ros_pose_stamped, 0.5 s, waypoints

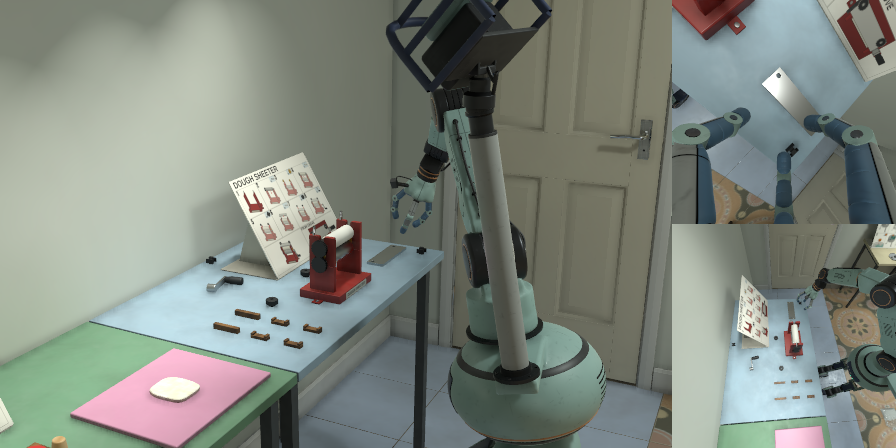R 282 -531 128, 39 -8 -92, 13 -98 14, 63, tips 0 -51 147, 29 17 147, -29 17 146. Base. Camera -243 1690 835, 30 -91 -30, -95 -31 -1
pose: {position: {x: 0.2822, y: -0.5313, z: 0.1283}, orientation: {x: 0.976, y: 0.077, z: 0.197, w: 0.055}}
gripper: {position: 0.0628}
thumb: {thumb_x: 0.0000, thumb_y: -0.0508, thumb_z: 0.1470}
index: {index_x: 0.0292, index_y: 0.0172, index_z: 0.1465}
middle: {middle_x: -0.0290, middle_y: 0.0167, middle_z: 0.1463}
base: {forward: 0.0000, left: 0.0000, turn_left: 0.000}

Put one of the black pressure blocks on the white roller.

pose: {position: {x: 0.2271, y: -0.6345, z: 0.0642}, orientation: {x: 0.968, y: -0.118, z: 0.221, w: 0.022}}
thumb: {thumb_x: 0.0000, thumb_y: -0.0514, thumb_z: 0.1470}
index: {index_x: 0.0293, index_y: 0.0176, index_z: 0.1467}
middle: {middle_x: -0.0289, middle_y: 0.0168, middle_z: 0.1464}
